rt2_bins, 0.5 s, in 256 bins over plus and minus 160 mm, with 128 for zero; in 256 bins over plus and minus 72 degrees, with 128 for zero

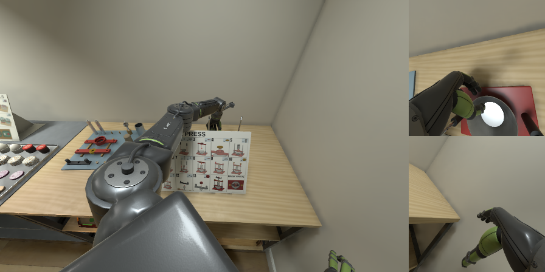R 368 -134 71, 58 0 -81, 81 -1 58, 96, tips 15 -12 123, 21 106 124, 4 106 125, -13 107 122, -28 104 102. L 546 516 59, -7 -47 -88, -12 -87 48, 28, tips 15 -25 124, 24 -68 125, 6 -68 126, -10 -39 64, -21 -38 58. Base. Head 51 43. Camera 75 66 646, 46 57 -68, 78 -63 0

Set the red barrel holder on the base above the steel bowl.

0 128 128 128 128 128 128 0 128 128 128 128 128 128 128 128 128 128 128 128 128 128 128 128 128 165 128 128 128 180 128 128 128 128 128 128 128 128 128 128 127 129 128 128 129 128 128 128 128 128
